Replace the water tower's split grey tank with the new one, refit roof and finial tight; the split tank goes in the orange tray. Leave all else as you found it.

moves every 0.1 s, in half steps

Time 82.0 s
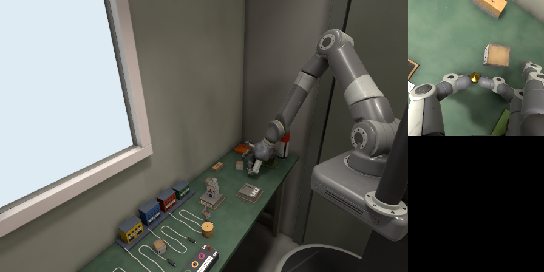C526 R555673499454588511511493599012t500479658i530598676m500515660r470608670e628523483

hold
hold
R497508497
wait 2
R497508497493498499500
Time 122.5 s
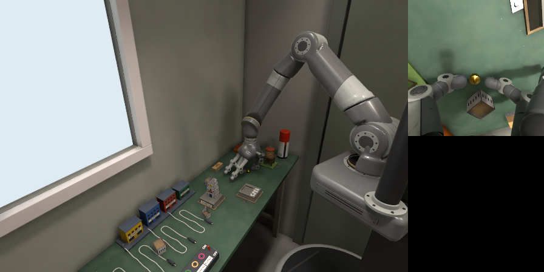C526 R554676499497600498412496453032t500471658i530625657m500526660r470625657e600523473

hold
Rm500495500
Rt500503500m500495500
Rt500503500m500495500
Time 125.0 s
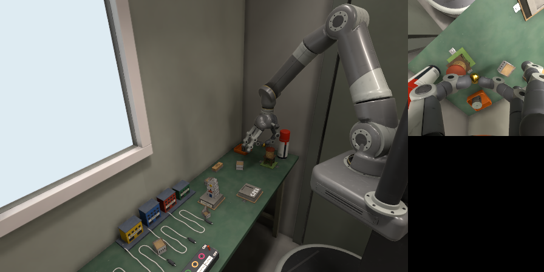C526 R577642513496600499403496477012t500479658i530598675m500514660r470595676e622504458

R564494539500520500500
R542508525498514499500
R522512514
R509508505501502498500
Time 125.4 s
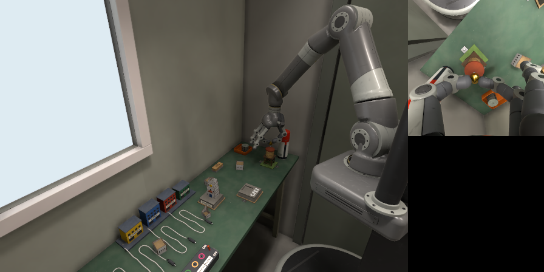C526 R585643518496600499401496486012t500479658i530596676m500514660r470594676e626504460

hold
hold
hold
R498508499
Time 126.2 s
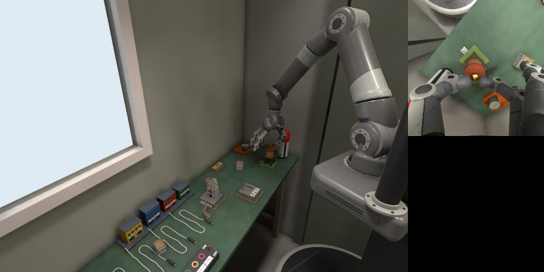C526 R585647517497600500401497490012t500479658i530596676m500514660r470594676e625505462

R500504500500548500500
R500502500500576500500
R500502503500598500500
R502502501500606500500
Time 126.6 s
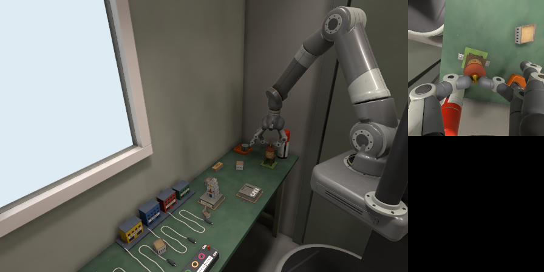C526 R585647518497600501408497540012t500479658i530596676m500514660r470594676e620505459

R502502501502608501500
R502502501502610501500
R502502501500606500500
R502502501500586500500
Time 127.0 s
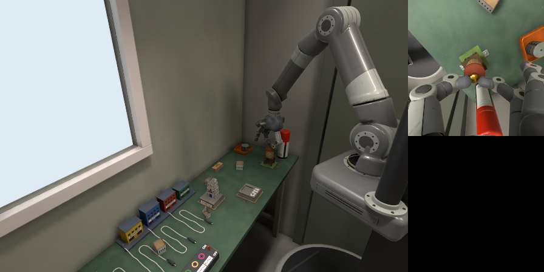C526 R585647518499600503474496597012t500479658i530596676m500514660r470594676e613504455

R502502501500564500500
R502502501500536500500
hold
hold
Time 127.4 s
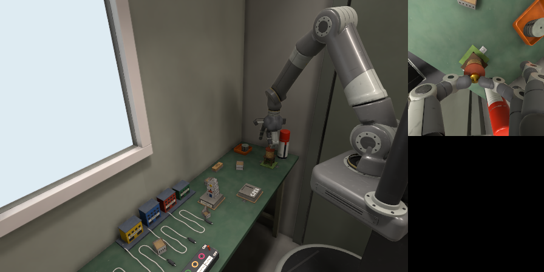C526 R585647518500600504497496600012t500479658i530596676m500514660r470594676e611504454

Ri500499500m500493497
Rt500499504i500498501m500499502
Rt500476518i500497501m500527519r500498501
Rt500447522i500496502m500555522r500497502
Rt500437514m500565514r500497502
Rt500450501m500549499
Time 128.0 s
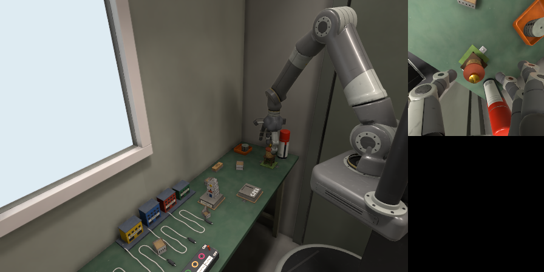C526 R586647518500600504496496600105t500436681i530592678m500564683r470592678e610505454

hold
Rt500488496i500499500m500511496r500499500
Rt500495498
Rt500501499i500496500m500497500r500495500
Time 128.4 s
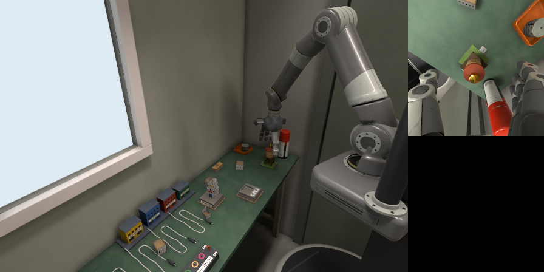C526 R586647518500600504496496600152t500409677i530590678m500590678r470590678e611505454

R500494497496500499500t500510499i500488500m500488500r500488500
R501488496493498499500t500511500r500489500
R500490497494480500500t500510499i500490499m500490499r500490499
R500496500497458500500t500508499i500490499m500490499r500490499
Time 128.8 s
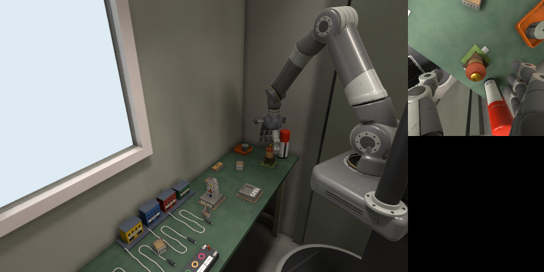C526 R585645517500600500490500599133t500420677i530577678m500577678r470577678e612504455

R502500501500436500500t500506500i500489500m500489500r500489500
R502502501500418500500t500506500i500488500m500488500r500488500
R500500500500408500500t500507500i500488500m500488500r500488500
R500500500500406500500t500508499i500488500m500488500r500488500
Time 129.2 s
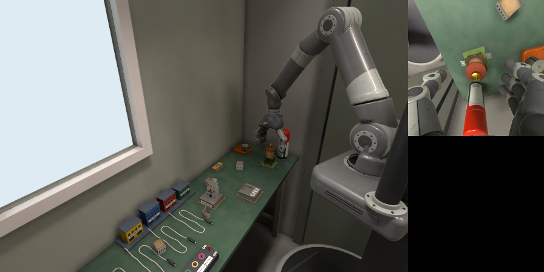C526 R586646517500600500436500577111t500428676i530563678m500562678r470562678e616504457

R500500500500408500500t500508499i500488500m500488500r500488500
R500500500500408500500t500509499i500488500m500488500r500488500
R500500500500408500500t500510500i500488500m500488500r500488500
R500500500500408500500t500511500i500488500m500488500r500488500
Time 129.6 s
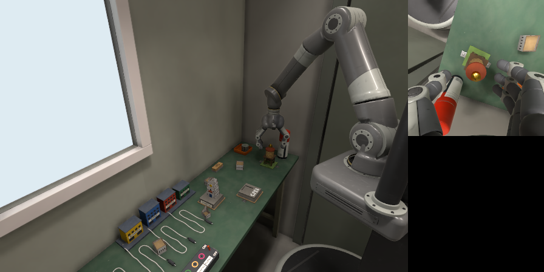C526 R585646517500600500401500516087t500438676i530548678m500548678r470548678e621505459

R500500500500408500500t500511500i500488500m500488500r500488500
R502500501500408500500t500511500i500488500m500488500r500488500
R500500500500408500500t500512500i500488500m500488500r500488500
R500500500500410500500t500512500i500488500m500488500r500488500
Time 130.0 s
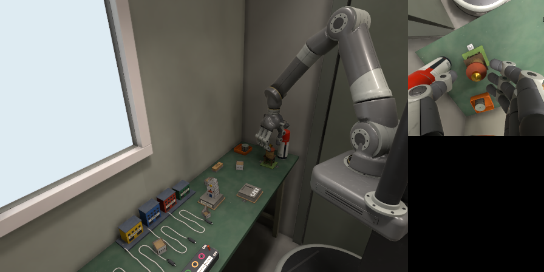C526 R586645518500600500415500447060t500450676i530534678m500533678r470533678e626505462

R501500498500426500500t500512500i500495500m500495500r500495500
R501500498500446500500t500512500i500495500m500496500r500495500
R500500500500470500500t500512500m500498500
Rt500512500
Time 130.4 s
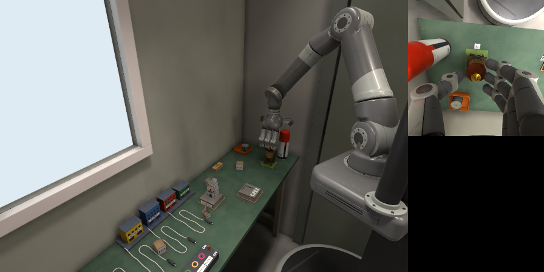C526 R586646517500600500445500416039t500464676i530526678m500526678r470526678e630506464

Rt500502500i500498500m500498500r500498500
Rt500503499i500497499m500497499r500497499
Rt500507500i500496500m500495500r500496500
Rt500512500i500495500m500495500r500495500
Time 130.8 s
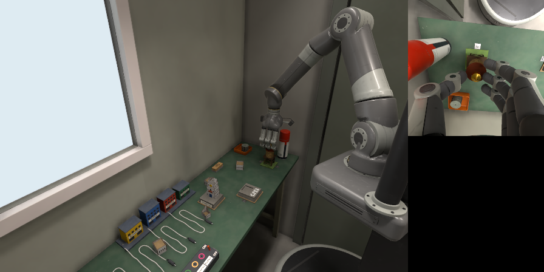C526 R586646517500600500445500416030t500470676i530523678m500523678r470523678e630506464

hold
Rt500505500i500496500m500496500r500496500
Rt500502499i500498500m500498500r500498500
Rt500509496i500495498m500494498r500495498
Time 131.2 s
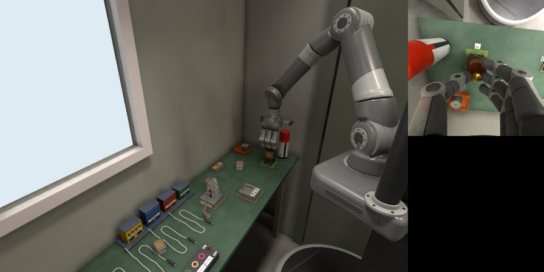C526 R586646517500600500445500416018t500479676i530519678m500520678r470518678e630506464

R500500500500504500500t500516493i500492497m500491497r500492497
R500500500500522500500t500516493m500490496
R498498499500546500500t500515494i500495498m500489496r500495498
R498498499500574500500t500513495
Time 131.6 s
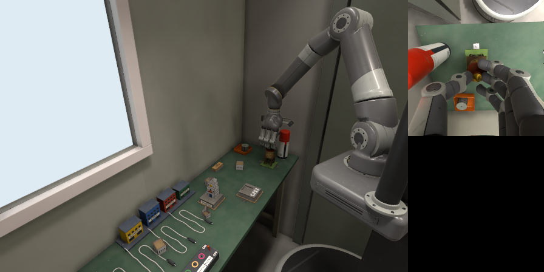C526 R586646518500600500431500427015t500482674i530511675m500520678r470511675e628506463

R498498499500594500500t500512495i500499500r500499500
R497500497500604500500t500510496i500500501m500489497r500500501
R497500497500606500500t500509497i500501501r500501501
R497498500500606500500t500508497m500491498
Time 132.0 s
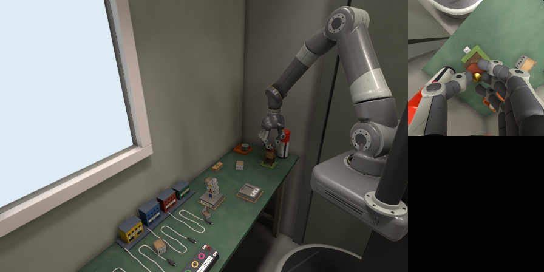C526 R586646517500600500400500494015t500482675i530511675m500520678r470511675e623505460

R497498500500606500500t500507498i500502501m500492498r500502501
R497500500501606498500t500506498i500503501m500493498r500503501
R499500502501606498500t500505498
R499500502500606500500t500504499i500503501m500494498r500503501
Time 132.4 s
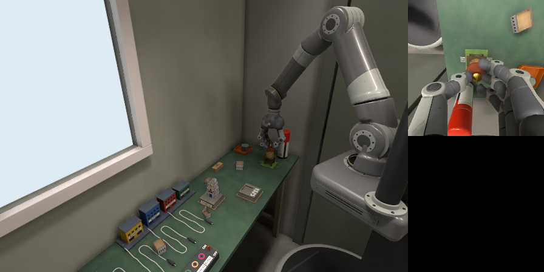C526 R586646517500600500427500568016t500481675i530513676m500520678r470513676e617504457

R499500502500606500500t500503499
R499500502500606500500
R499500502500604500500
R502500501500604500500
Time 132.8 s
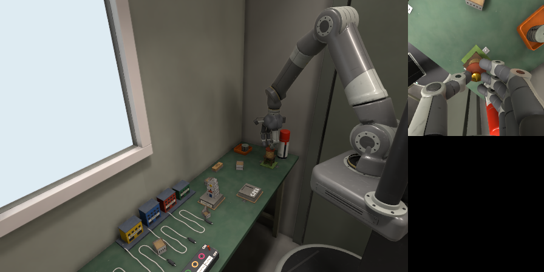C526 R586646517500600500499500600016t500480676i530515677m500519678r470515677e611504455

R502500501500604500500t500505498
R500500500500604500500t500506498i500499500r500499500
R500500500500604500500
R502500501500604500500
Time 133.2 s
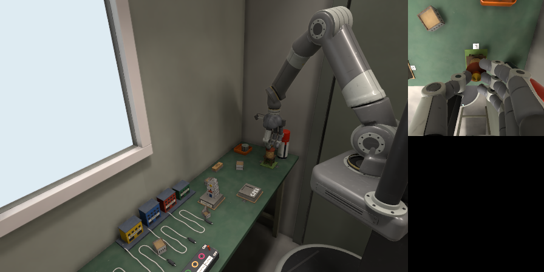C526 R585646517500600500571500570016t500480676i530514677m500519678r470514677e605505451

R502500501498604499500
R502500501498604499500
R502500501501604498500t500505498
R502500501501606498500t500505499i500501500r500501500
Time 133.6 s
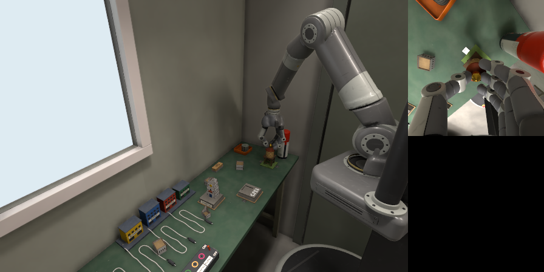C526 R585646517500600500600500498016t500480676i530514677m500519678r470514677e597507448

R503500500500604500500t500504499
R503500500500604500500
R501500498500604500500m500495499
R500500500500604500500
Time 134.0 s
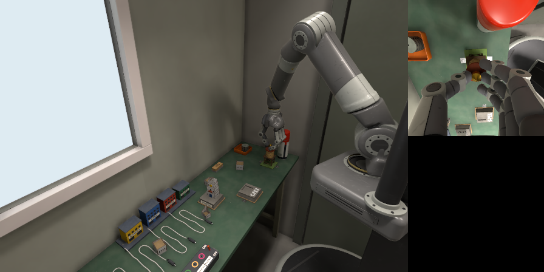C526 R585646517500600500568500426016t500479676i530515677m500519678r470515677e589510444

R501500498498604499500
R501500498498604499500
R501502498500602500500t500503499m500496499
R503502500500584500500e434546473
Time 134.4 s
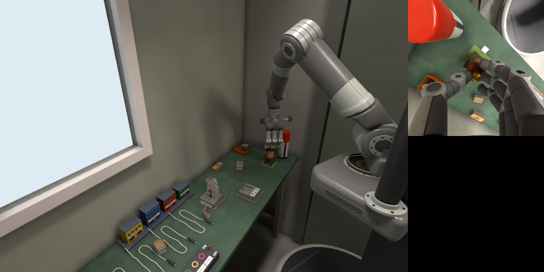C526 R586646517500600500494500400016t500479676i530515677m500519678r470515677e579516440

R500500500500560500500i500501500r500501500e424560469
R497500500501532498500
hold
hold
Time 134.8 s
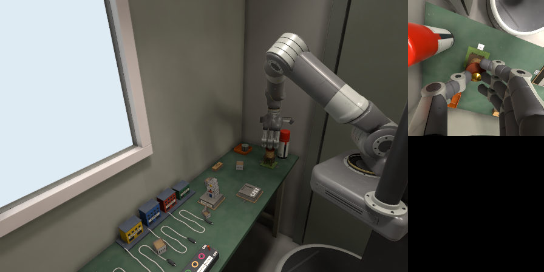C526 R586646517500600500466500406017t500479676i530516677m500519679r470515677e568524436

R500500500500500500500t500504498i500499500m500495498
Rt500505498r500499500
hold
Rt500504499m500496499
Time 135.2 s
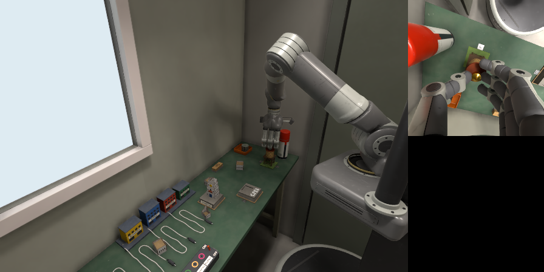C526 R586646517500600500466500406016t500480676i530515677m500519678r470515677e568524436

Rt500501500m500498500r500501500e493508496
R500500500500498500500t500499500i500501500m500501500
Rt500498500i500503500m500502500r500503500e491508498
R500500500500496500500t500496500i500505500m500504500r500504500
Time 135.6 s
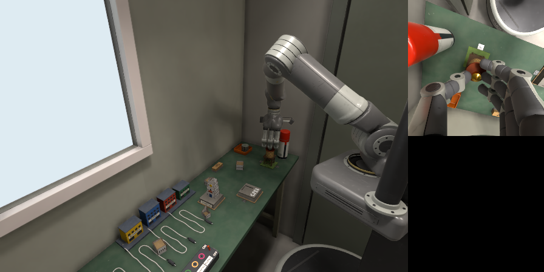C526 R586646517500600500467500406020t500478676i530517677m500521679r470517677e567525435

R500500500500478500500t500495500i500505500m500504500r500505500e498502499
R501500498500456500500i500506501m500504500r500506501
R501500498500428500500i500505501r500505501
R500500500500406500500i500504501r500504501
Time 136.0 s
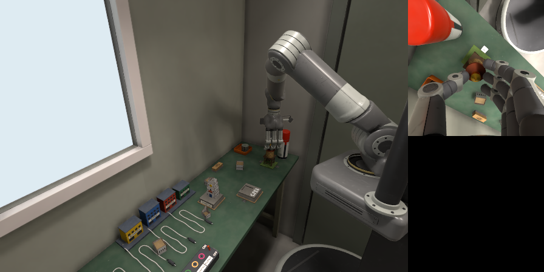C526 R586646517500600500509500400028t500474676i530523678m500525679r470523678e570522436

R502500501500398500500m500500499e556456524
R500498500500396500500
R500498500500396500500
R500500500500396500500
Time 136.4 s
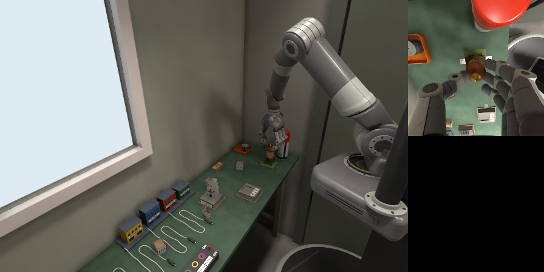C526 R586646517500600500578500438028t500473676i530524678m500525678r470524678e582514441

R500500500500396500500
R500498500500396500500
R500498500500396500500
R500500500500398500500
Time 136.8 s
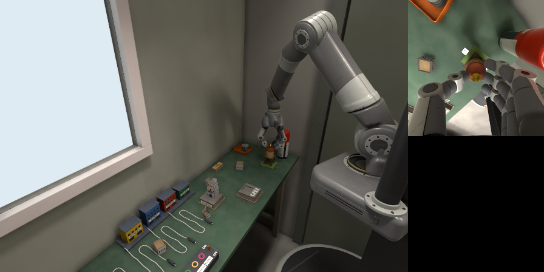C526 R586646517500600500599500513028t500473676i530524678m500525678r470524678e591509445

R500500500499398502500
R500500500499396502500
R502500501500396500500
R501500498500396500500
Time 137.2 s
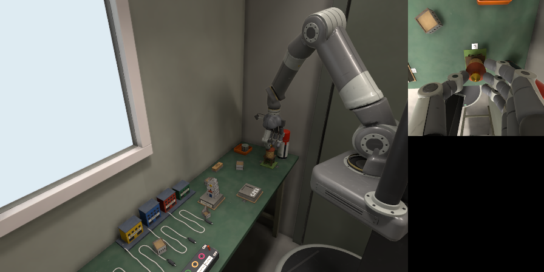C526 R586646517500600500559500580028t500473676i530524678m500525678r470524678e600506449

R500500500500396500500
R500498500500396500500
R500498500500398500500
R500500500500398500500
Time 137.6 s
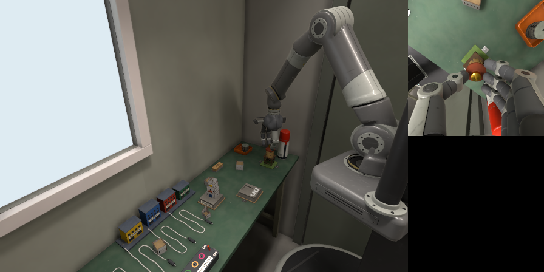C526 R586646517500600501484499599028t500473676i530524678m500525678r470524678e607505452

R500500500500396500500
R500500500500396500500
R500500500500396500500
R500500500498396499500
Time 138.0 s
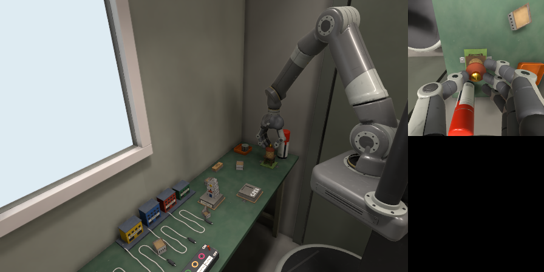C526 R586646517500600501417500556028t500473676i530524678m500525678r470524678e613504455

R500500500498396499500
R500500500499396502500
R502500501499396502500
R503500500500396500500
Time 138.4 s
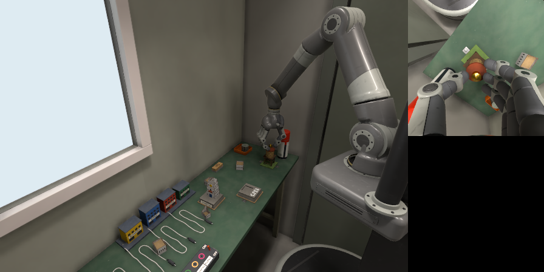C526 R586646518500600500402500480028t500473676i530524678m500525678r470524678e619505459

R500500500500396500500
R500500500500400500500
R500500500500416500500
R500500500500438500500
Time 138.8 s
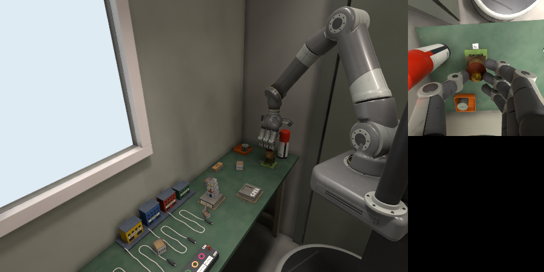C526 R586646517500600500438500422028t500473676i530524678m500525678r470524678e625505461

R498500499500468500500
hold
R500500500500500500500
R500500500500500500500
hold
Rt500505500i500496500m500496500r500496500
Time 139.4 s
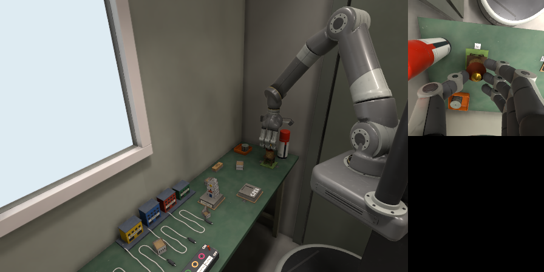C526 R586646518500600500445500416028t500473676i530524678m500525678r470524678e626505462

Ri500495500r500495500
Rt500505500i500495500m500495500r500495500
Rt500504500i500496500m500495500r500496500
Rt500508497i500496499m500497499r500496499
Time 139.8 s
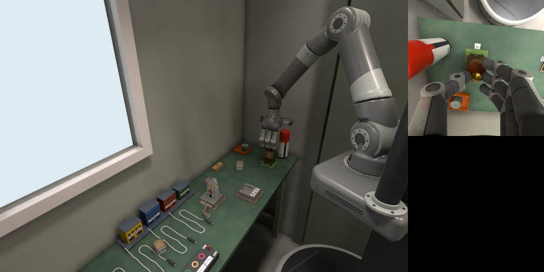C526 R586646517500600500445500416019t500478676i530519678m500520678r470519678e626505462

Rt500516493i500493497m500493497r500493497
R500500500500504500500t500520491i500491496m500490496r500491496
R500500497500522500500t500515494i500495498m500491497r500494498
R498498496500546500500t500513495i500497500m500489497
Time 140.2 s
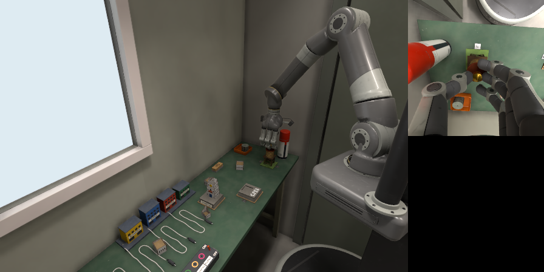C526 R586646518500600500439500420016t500482675i530511675m500521678r470511675e625505462

R498498496500574500500t500511496i500500501r500500501
R497500497500594500500t500510496i500501501m500490497r500501501
R497500497500604500500t500509497i500502501m500493498r500502501
R498498499500606500500t500507498i500503501r500503501
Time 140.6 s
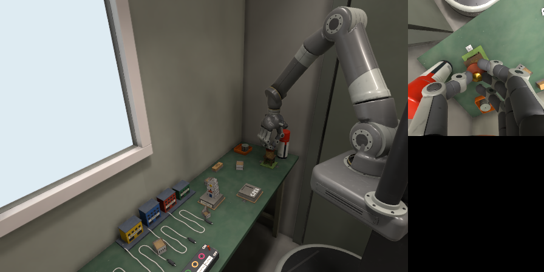C526 R586646518500600500403500474016t500481675i530511676m500521678r470511676e621505460

R498498499500606500500t500506498m500495499r500503501
R497500500500606500500t500504499i500503501r500503501
R497500500501606498500m500495499
R497500500501606498500t500503499r500502501
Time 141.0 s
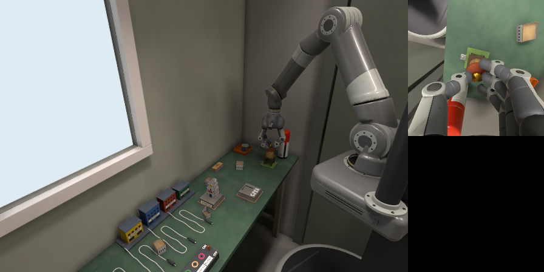C526 R586646517500600500414500552017t500481676i530514677m500521678r470514677e615504456

R499500502500606500500i500502500
R499500502500606500500t500503499m500497499r500502500
R499500502500606500500t500502499m500496499e465502483
R499500502500604500500t500503499
